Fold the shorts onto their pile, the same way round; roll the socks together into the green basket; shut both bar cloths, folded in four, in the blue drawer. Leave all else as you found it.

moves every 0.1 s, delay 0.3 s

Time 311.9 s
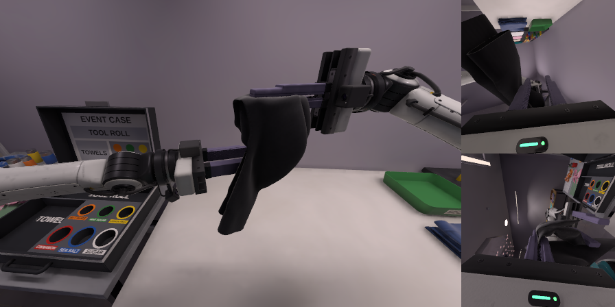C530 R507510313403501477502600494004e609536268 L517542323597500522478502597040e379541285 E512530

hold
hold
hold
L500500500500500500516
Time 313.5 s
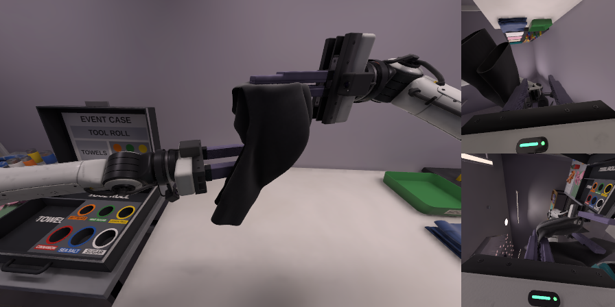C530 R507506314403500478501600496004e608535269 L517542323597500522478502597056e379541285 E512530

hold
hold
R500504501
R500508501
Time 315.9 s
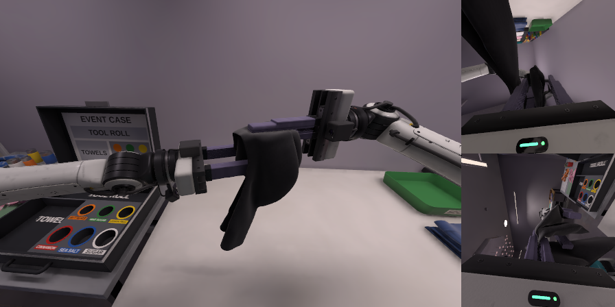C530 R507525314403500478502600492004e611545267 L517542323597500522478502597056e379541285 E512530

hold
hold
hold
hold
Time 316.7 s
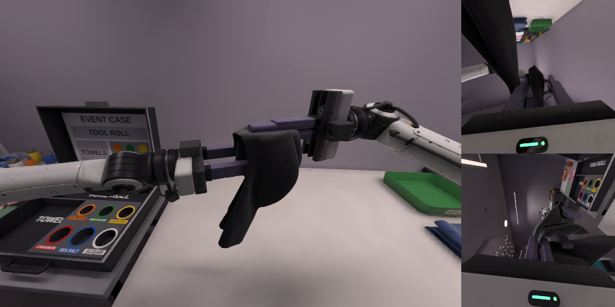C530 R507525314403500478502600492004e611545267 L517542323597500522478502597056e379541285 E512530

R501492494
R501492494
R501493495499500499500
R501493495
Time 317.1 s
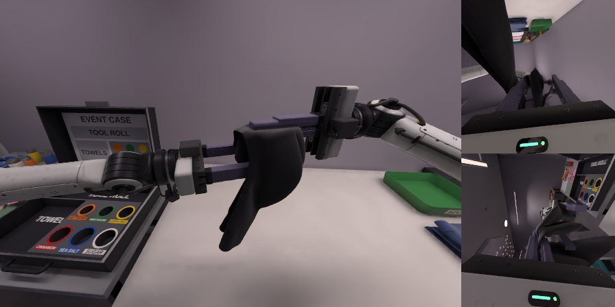C530 R508523312403500478502600492004e611544266 L517542323597500522478502597074e379541285 E512530

R501494496
R501497497
R500499499
hold
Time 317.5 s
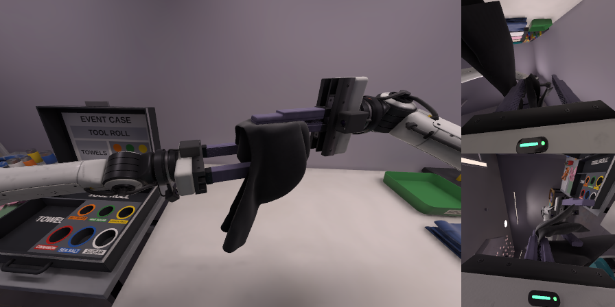C530 R508519310402501478503600491004e613542265 L517542323597500522478502597074e379541285 E512530

hold
hold
hold
hold
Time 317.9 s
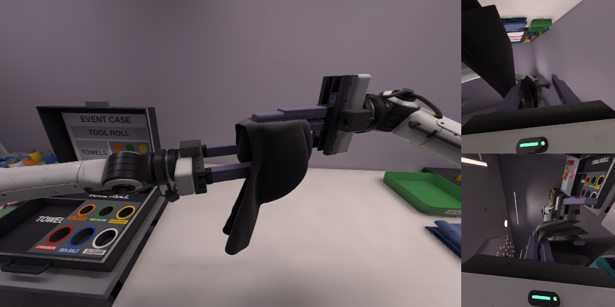C530 R508519309403501478503600491004e613542265 L517542323597500522478502597074e379541285 E512530

hold
hold
hold
hold
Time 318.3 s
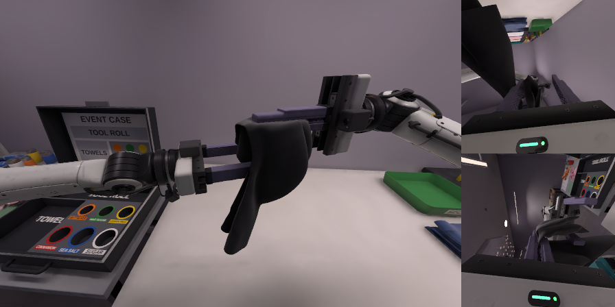C530 R508519309403501478503600491004e613542265 L517542323597500522478502597074e379541285 E512530

hold
hold
hold
hold
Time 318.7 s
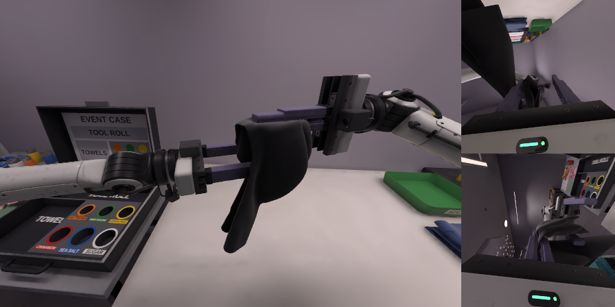C530 R508519309403501478503600491004e613542265 L517542323597500522478502597074e379541285 E512530

hold
hold
hold
hold
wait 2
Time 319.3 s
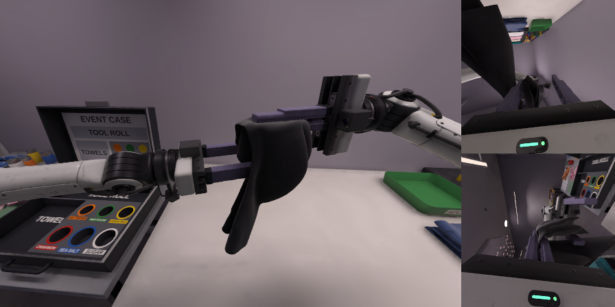C530 R508519309403501478503600491004e613542265 L517542323597500522478502597074e379541285 E512530

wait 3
R500503501
R500506503
R499508504
R499508503
R499508503500500501500
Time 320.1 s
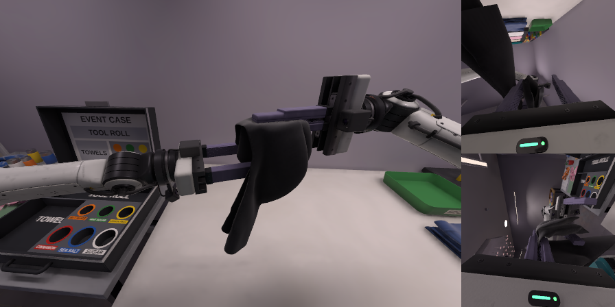C530 R508520310403501478503600491004e613543265 L517542323597500522478502597074e379541285 E512530

R499508504
R499507504
R499506503
R499504501
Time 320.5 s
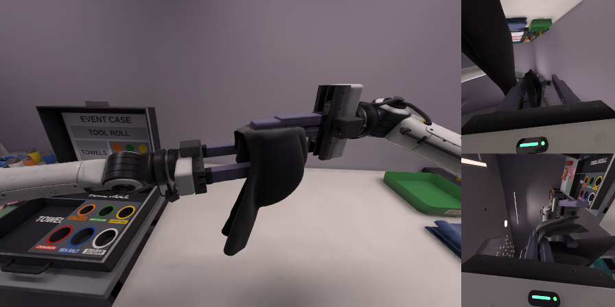C530 R508524311403500478502600491004e612545266 L517542323597500522478502597074e379541285 E512530

hold
R500500500
hold
hold
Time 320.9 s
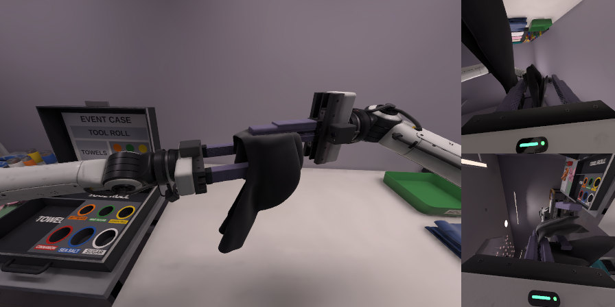C530 R507526312403500478502600491004e612546266 L517542323597500522478502597074e379541285 E512530

hold
hold
hold
hold
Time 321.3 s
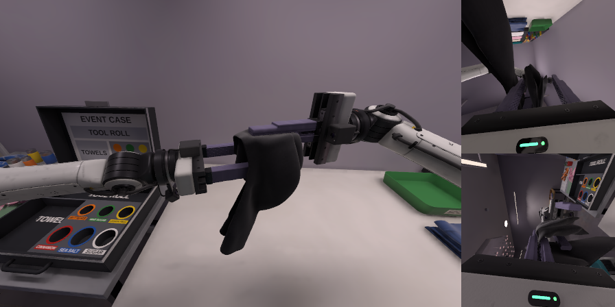C530 R507526312403500478502600491004e612546266 L517542323597500522478502597074e379541285 E512530

hold
L500500500500500500460
L500500500500500500460
L500500500500500500460
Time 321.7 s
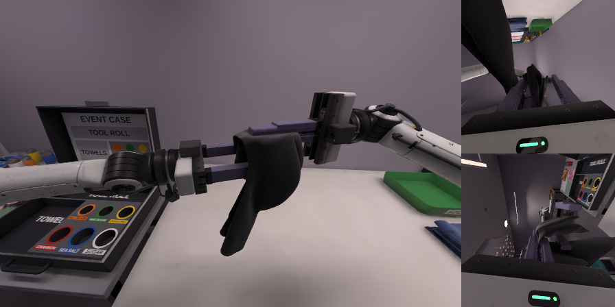C530 R507526312403500478502600491004e612546266 L517542323597500522478502597074e379541285 E512530

hold
hold
hold
hold
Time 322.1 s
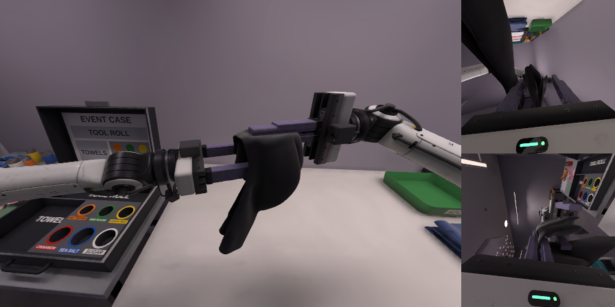C530 R507526312403500478502600491004e612546266 L517542323597500522478502597074e379541285 E512530

L500500500500500500477
hold
hold
hold
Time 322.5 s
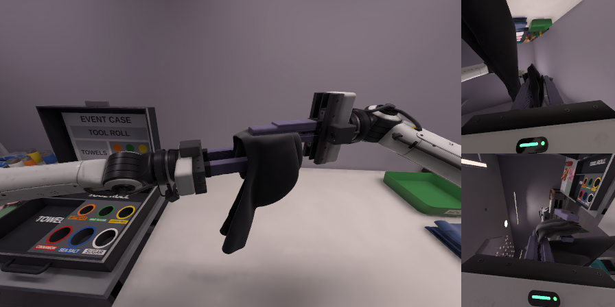C530 R507526312403500478502600491004e612546266 L517542323597500522478502597030e379541285 E512530

hold
L500500500500500500471
hold
hold
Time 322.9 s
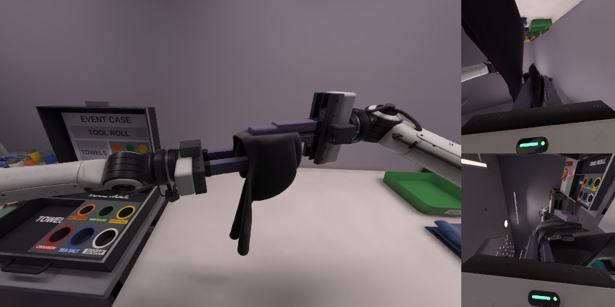C530 R507526312403500478502600491004e612546266 L517542323597500522478502597030e379541285 E512530

hold
hold
hold
hold
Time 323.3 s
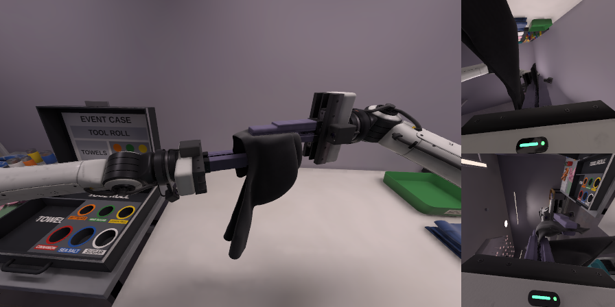C530 R507526312403500478502600491004e612546266 L517542323597500522478502597004e379541285 E512530

hold
hold
hold
hold
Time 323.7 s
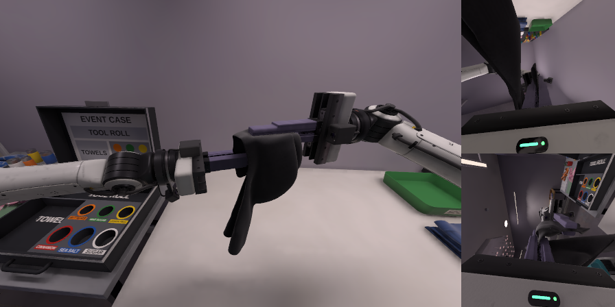C530 R507526312403500478502600491004e612546266 L517542323597500522478502597004e379541285 E512530

hold
hold
hold
hold
